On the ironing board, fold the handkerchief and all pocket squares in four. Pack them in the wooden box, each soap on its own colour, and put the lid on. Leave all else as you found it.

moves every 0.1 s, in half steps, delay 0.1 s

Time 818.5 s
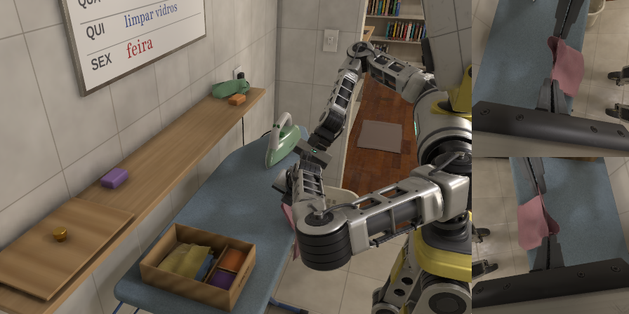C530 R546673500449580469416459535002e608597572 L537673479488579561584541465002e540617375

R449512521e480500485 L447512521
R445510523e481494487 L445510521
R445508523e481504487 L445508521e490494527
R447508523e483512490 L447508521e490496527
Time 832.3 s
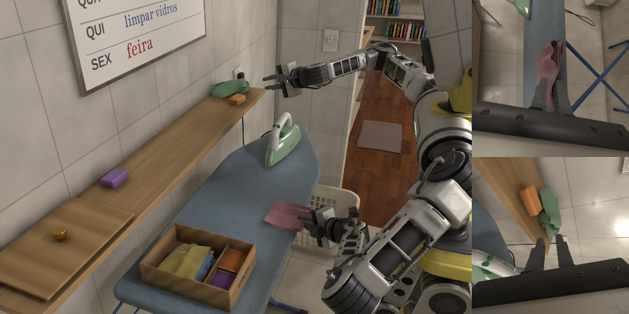C530 R529619578431534564475406523020e629598580 L551694481448539576522592468008e556651374

L500500500500500500497
hold
L500500500500500500497
hold
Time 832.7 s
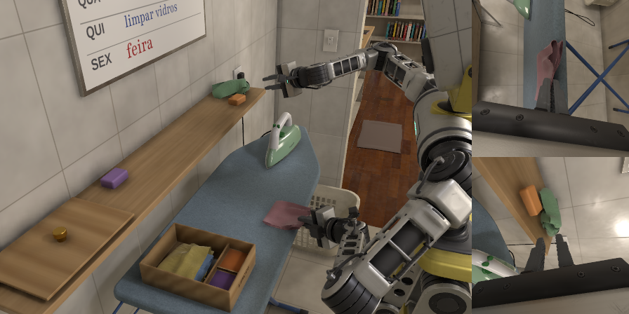C530 R529619578431534564475406523020e629598580 L551694481448539576522592468003e556651374

hold
L500500500500500500504
L500498500
L498490500496500497500
L494480499494498497500
L490468497493498495500
L489460494491500493500
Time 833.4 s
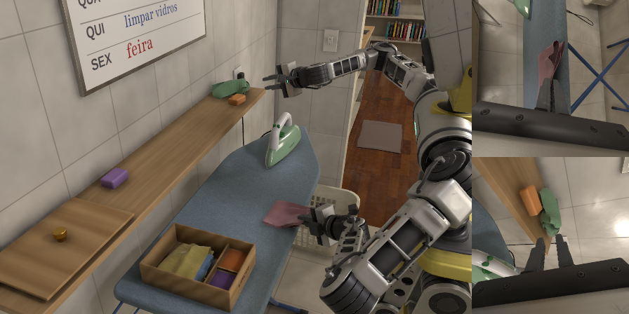C530 R529619578431534564475406523020e629598580 L550692481449541575523591466003e554650374

L487452494491500493500
L483450492491500493500
L479448489493500495500
L476448487493500495500e479446489
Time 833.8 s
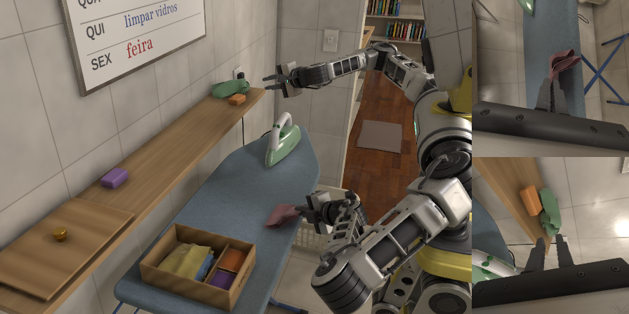C530 R529619578431534564475406523020e629598580 L547682479451549572528587460003e550642373

L474450482493500495500e482444485
Re500494500 L472452482494500497500e488448480
L470456482494500497500
L468458480495500495500
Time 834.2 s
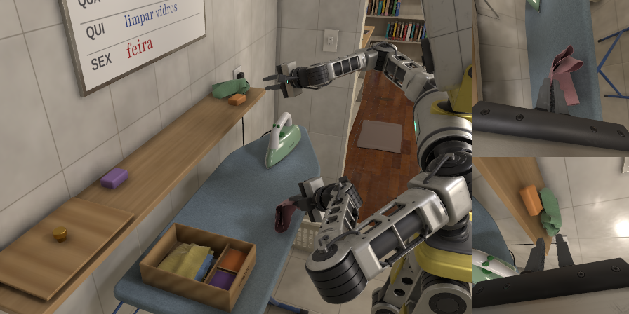C530 R529619578431534564475406523020e629597580 L542671476452554569530584455003e546631370

L469462478
L465464477496500497500
L463466475496500497500
L461466473496498497500
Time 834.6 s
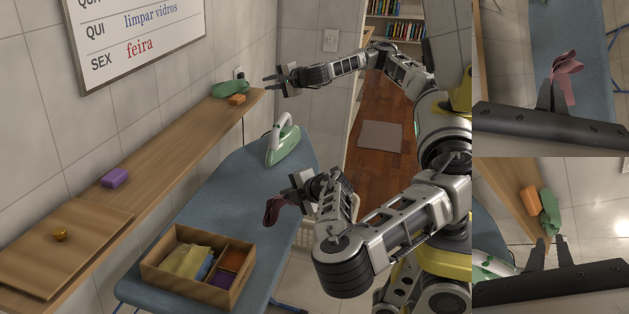C530 R529619578431534564475406523020e629597580 L535662471454558568532582452003e547621364

L460466470496498497500
L458468468497500496500
L456472468497500496500
L456476468496500497500
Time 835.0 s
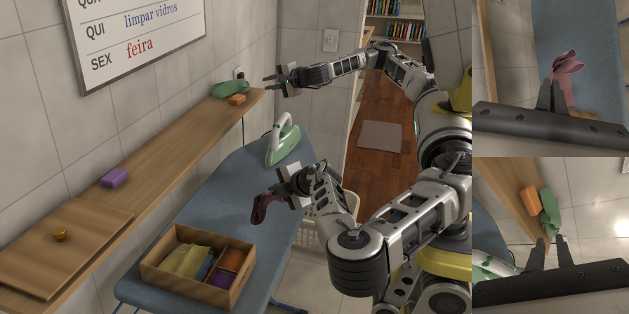C530 R529619578431534564475406523020e629597580 L527656466455560566534580451003e550613357

L456480466494500497500
L454482466494500497500
L456488466496500497500
L456492466496500497500
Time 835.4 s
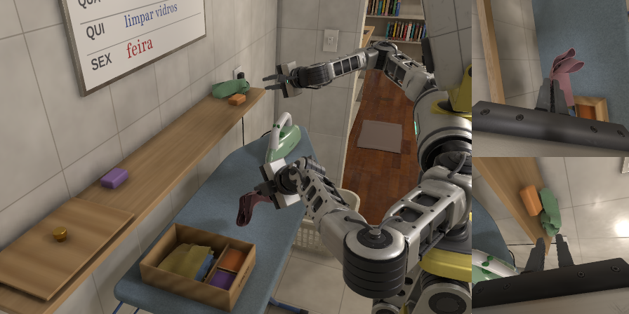C530 R529619578431534564475406523020e629597580 L516650458456564564536577448003e554608352

L454494466494502499500
L454496464494502499500
L454496464496500497500
L452496463496500497500
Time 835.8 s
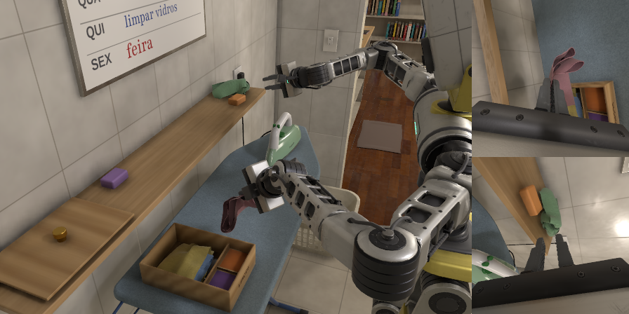C530 R529619578431534564475406523020e629597580 L506649450458566562537575445003e556606350

L452496465496500499500e504490497
L452496465
L452498467500498498500
L449500471503496496500
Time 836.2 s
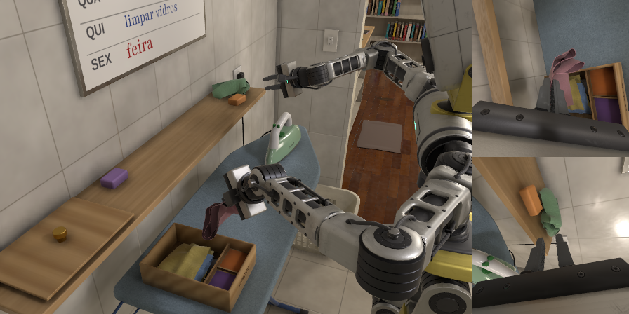C530 R529619578431534564475406523020e629597580 L495648443459568560537573443003e557605349

L449504475508494497500
L450510479512492498500
L452516482514490500500
L453516486514490500500
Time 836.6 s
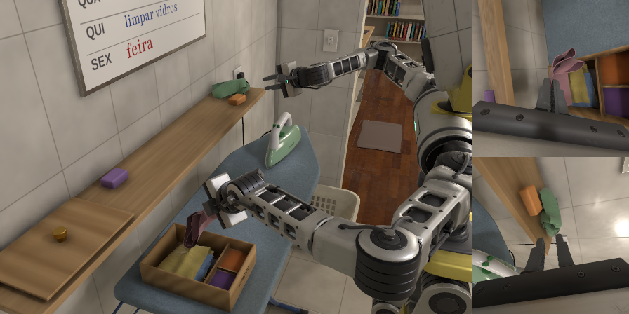C530 R529619578431534564475406523020e629597580 L484649437458566563541575449003e556606350

L463514489510492497500
L475510493506496499500
L488504496504498501500
hold
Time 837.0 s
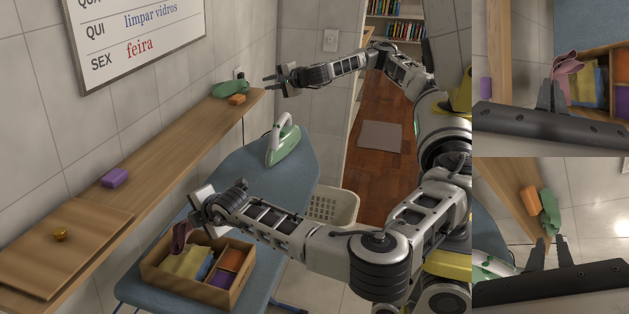C530 R529619578431534564475406523020e629597580 L476652435455561565545579457003e555609352

L500500500
hold
hold
hold
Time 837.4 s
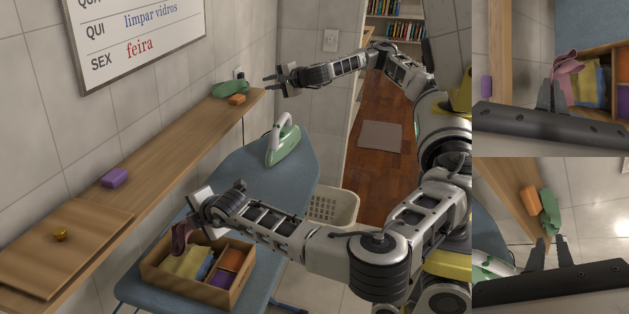C530 R529619578431534564475406523020e629597580 L476652435455560566545579458003e555609352

hold
hold
hold
hold
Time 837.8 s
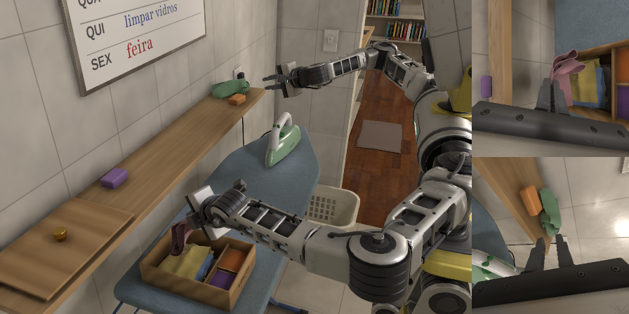C530 R529619578431534564475406523020e629597580 L476652435455560566545579458003e555609352

hold
hold
hold
hold
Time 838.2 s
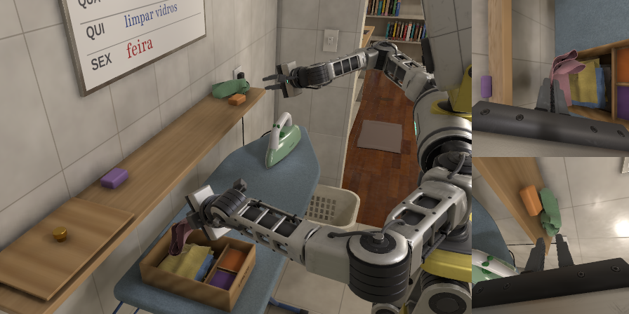C530 R529619578431534564475406523020e629597580 L476652435455560566545579458003e555609352

hold
hold
L496504499500502498500
L492508499502504498500
L486512500502506500500
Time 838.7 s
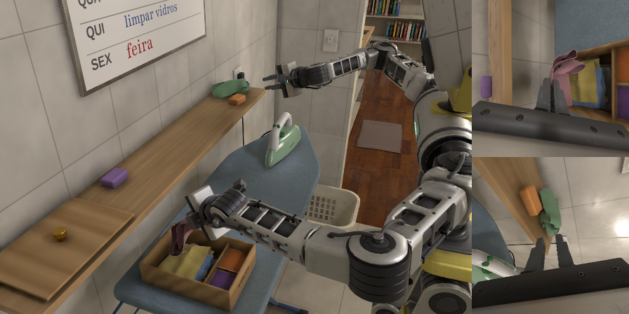C530 R529619578431534564475406523020e629597580 L475652435455561566545579458003e554609352

L482514500502506502500
L480518497502506502500
L480520499502508500500
L480520499502508500500
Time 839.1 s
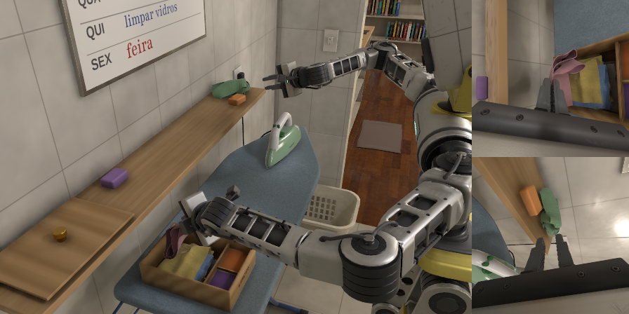C530 R529619578431534564475406523020e629597580 L472655435458559569542580457003e552612354

L480520501502508502500
L480520501504508503500
L479522503504508501500
L477524503504506501500
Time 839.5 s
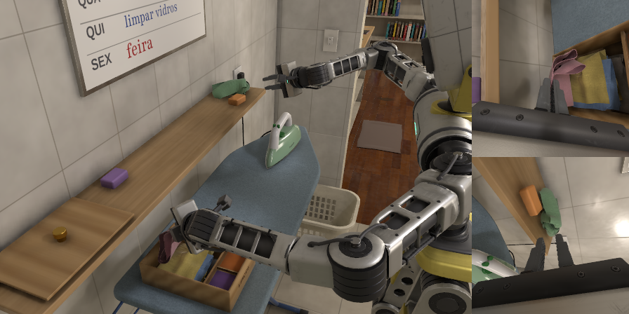C530 R529619578431534564475406523020e629597580 L467660435462557573539581456003e549617359

L479524503504504503500e487514522
L486526502500502502500
L490524501496500499500
L499530496489498494500
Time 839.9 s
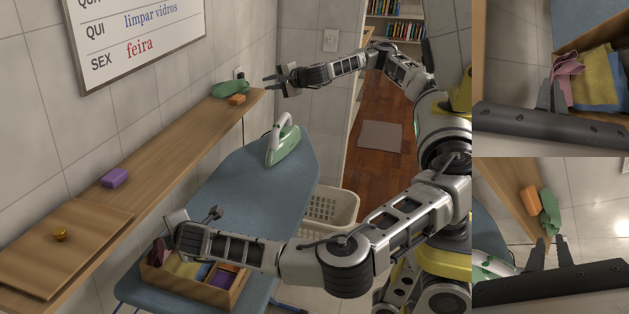C530 R529619578431534564475406523020e629597580 L463664436464555575537582457003e547620364

L507532493481496493500
L513530492479496493500
L516530488479496493500
L520528488478498495500
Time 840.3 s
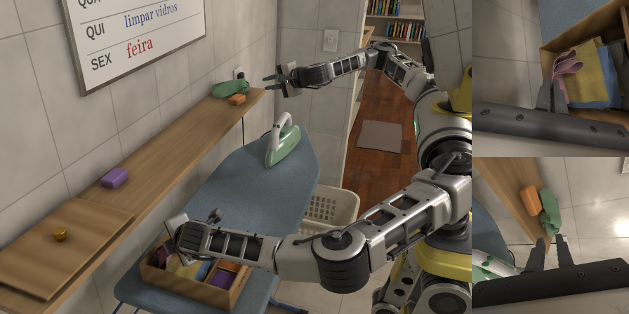C530 R529619578431534564475406523020e629597580 L464672434465565567541575448003e545619365

L520526486480498495500
L520526486481498493500
L520524486481498493500
L522524489483500494500
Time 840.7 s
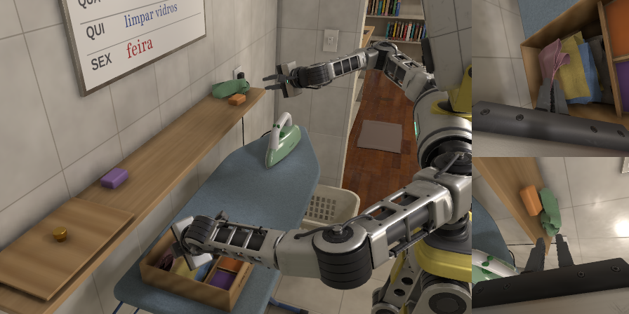C530 R529619578431534564475406523020e629597580 L468678431467576556544565438003e545616364

L522524487485500494500e498486500
L520520486487498494500
L518516488490498497500
L515514492492500497500
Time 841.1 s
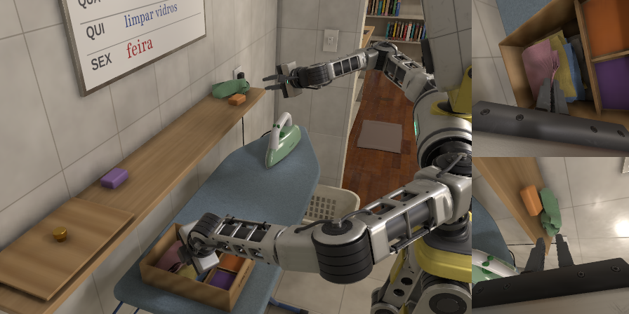C530 R529619578431534564475406523020e629597580 L473682429470584546547555431003e545613364

L511510495
L506506499498500498500
hold
hold
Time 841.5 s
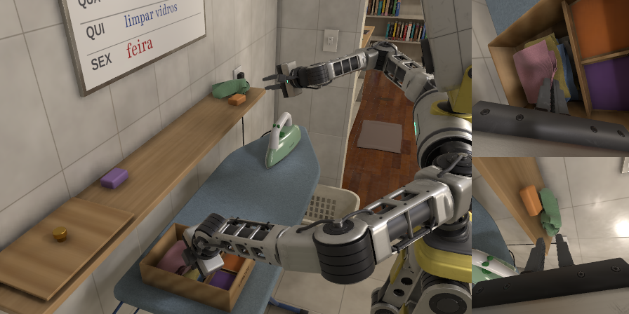C530 R529619578431534564475406523020e629597580 L475685427471586543548552429003e546613363

hold
L504500499502500500500
L506500497502498502500
L507502495504498503500
L507502495504498503500
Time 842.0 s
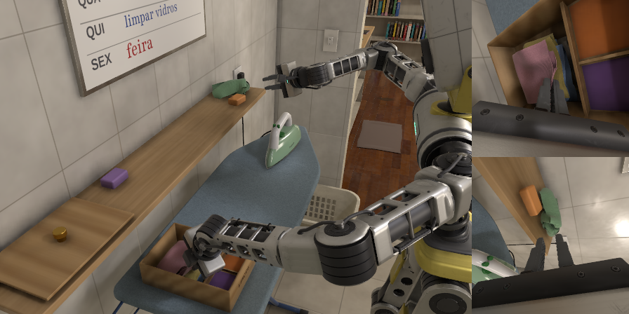C530 R529619578431534564475406523020e629597580 L476685427470585543549553430003e546613362

L507502495504496503500
L509500495
L506500497502500502500
hold
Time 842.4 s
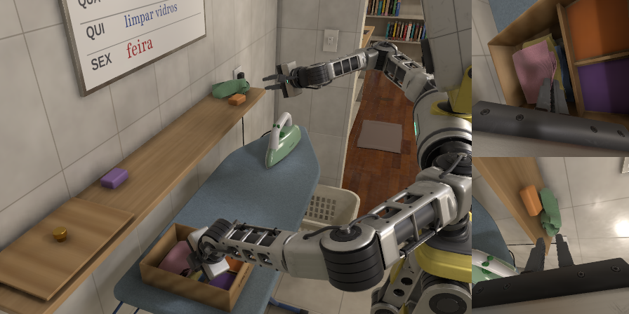C530 R529619578431534564475406523020e629597580 L478685426468583545549555433003e548613360

hold
hold
L500500500500500500517
hold
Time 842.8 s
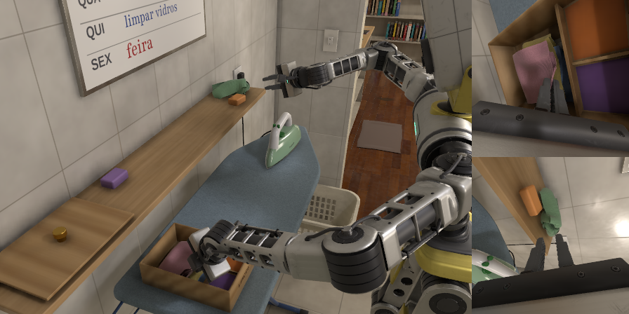C530 R529619578431534564475406523020e629597580 L478685426467583546548556433008e549613359

hold
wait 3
L500498498
L503492492
L508482487
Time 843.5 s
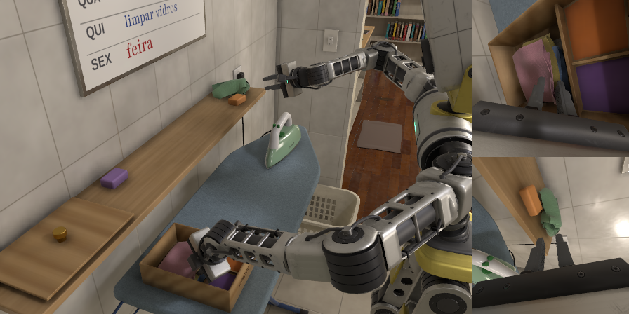C530 R529619578431534564475406523020e629597580 L478685426467583546549556433020e549613359

L512472483
L514466484
L513460490
L513456494498502500500
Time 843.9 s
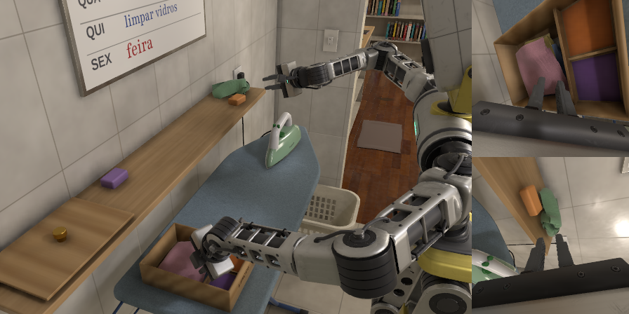C530 R529619578431534564475406523020e629597580 L480680423467583546548556433020e552611355

L511452495498504500500e510478485
L510452499500506500500
L512452500500506500500
L514458502500506498500
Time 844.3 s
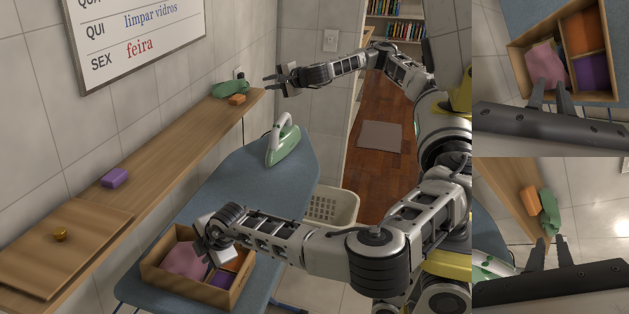C530 R529619578431534564475406523020e629597580 L482670421468583546547556432020e555607352

L512462502500504498500
L516468502498504498500
L519468507496502497500
L523472511494502497500
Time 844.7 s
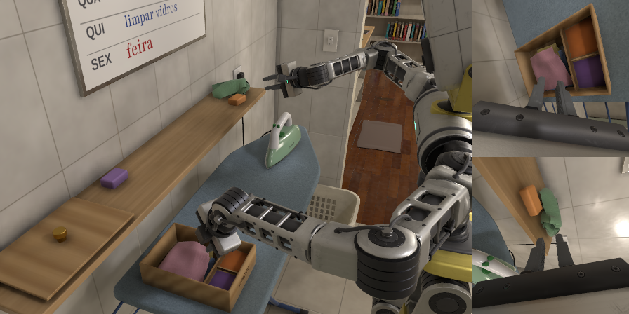C530 R529619578431534564475406523020e629597580 L486661421471584546545555429020e556605350

L524474515494502497500
L527476522495500495500
L531478528493500495500
L534480531493500495500
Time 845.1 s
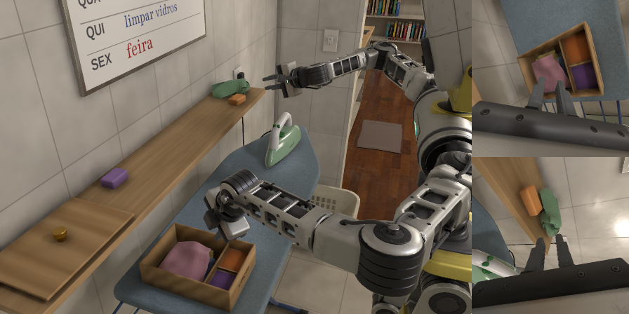C530 R529619578431534564475406523020e629597580 L491655425473586543545551427020e557603350

L538482535495500495500e493482509
L538486535495498495500
L538488535492498497500
L532492532494500497500
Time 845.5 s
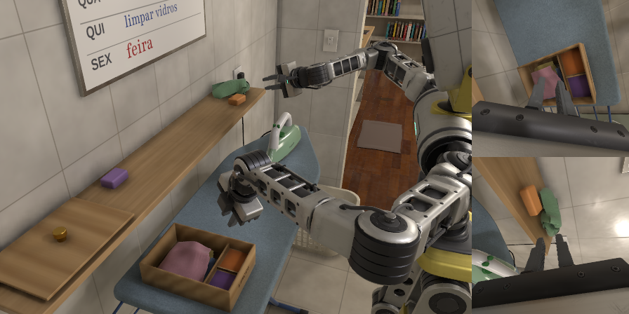C530 R529619578431534564475406523020e629597580 L499651432476589539547546425020e555600352

L523496525496500497500
L514498514498500498500
L507498505
hold
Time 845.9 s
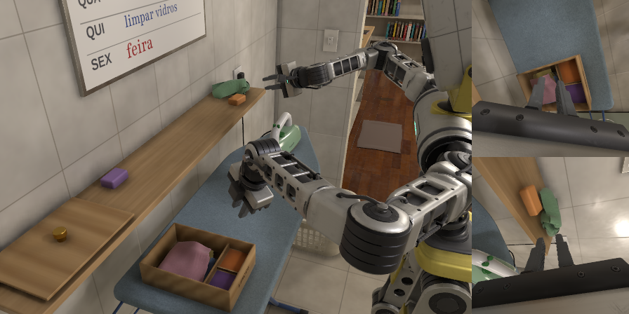C530 R529619578431534564475406523020e629597580 L505650437477591535549542423020e553598355

L500500500
hold
R498502502500500500503
R493504505502498498500
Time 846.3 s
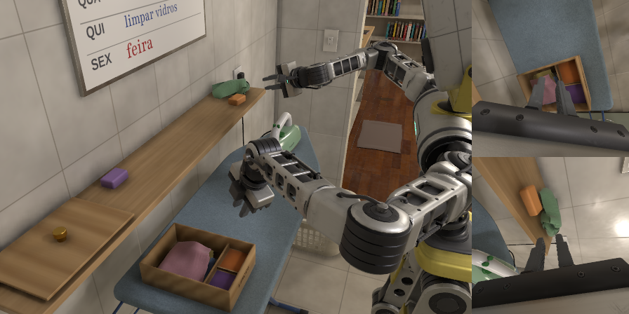C530 R529619578431534564475406523020e629597580 L505649437477591535549542423020e553598355

R489508511506494497500
R482510514509490495500
R478512517511488493500
R475514519511488493500
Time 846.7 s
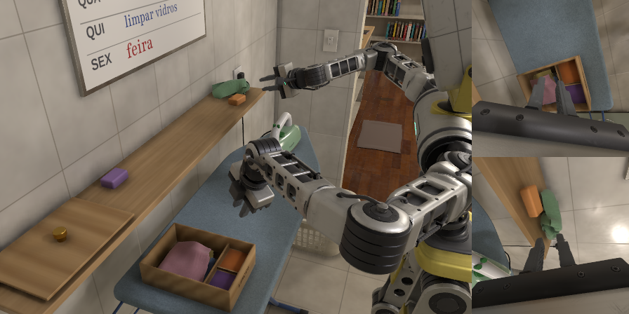C530 R526621580429533562471406517023e629598580 L505649437477591535548542423020e553598355

R475516519511488493500
R475514519511488493500
R477514519511488493500
R478514517511488495500
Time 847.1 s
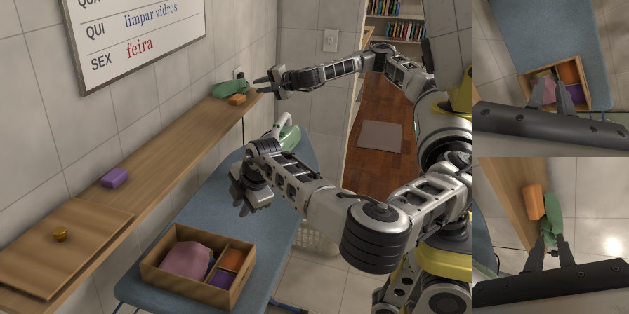C530 R520624585425532558465407506023e628599580 L505650437477591535548542423020e553598355

R482512516511490495500
R487508510506492497500
R491504505504494499500
hold
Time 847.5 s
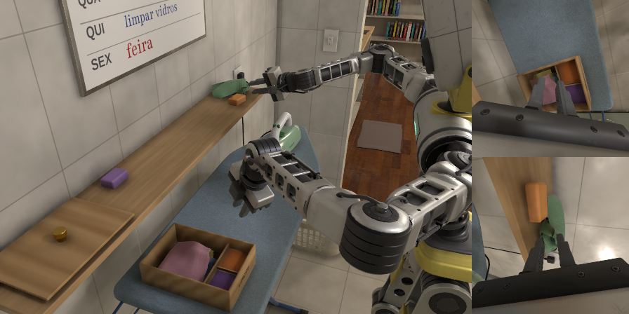C530 R517626587422531554462407498023e628600580 L505650437477591535548542423020e553598355

R500500502
hold
hold
R498500500
R496498501
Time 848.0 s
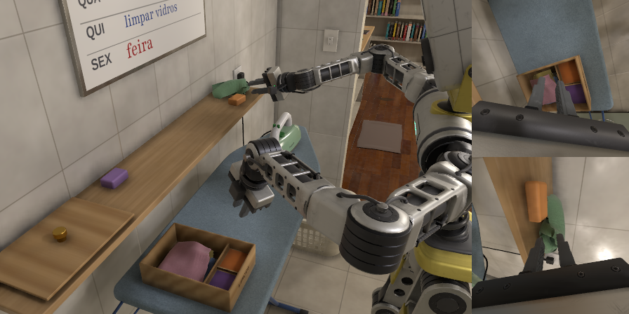C530 R516626588422530554462408497023e628600580 L505649437477591535548542423020e553598355

R494498503
R491498507
R489498507
R487500506e490492497
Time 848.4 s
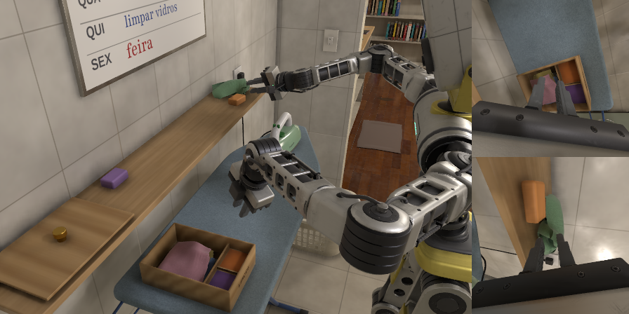C530 R515626589422530554462408497023e627600580 L505649437477591535548542423020e553598355

R487500506
R489500509
R489502511
R489502509
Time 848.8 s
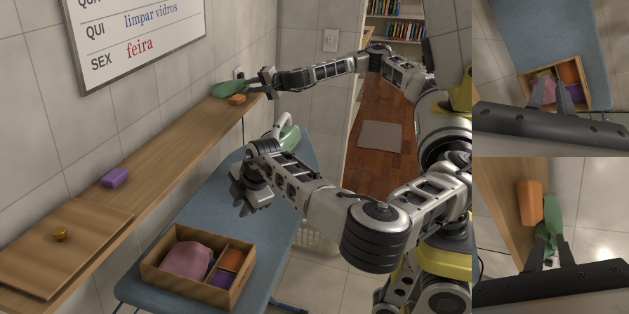C530 R512626591422530554462408497023e625599579 L505650437477591535548542423020e553598355

R489500505
R492496503
R492490503
R492486503
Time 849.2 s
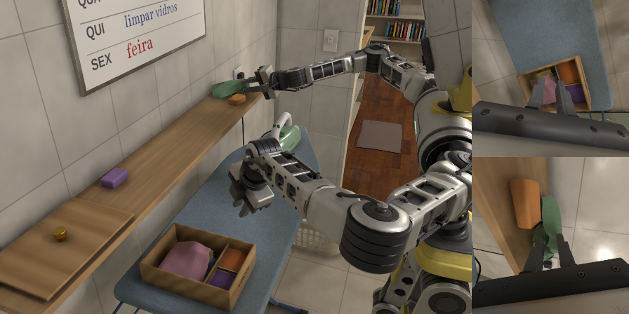C530 R510626592422531554462408497023e623599579 L505650437477591535548542423020e553598355

R490490503
R490494503
R494498503
R496500503
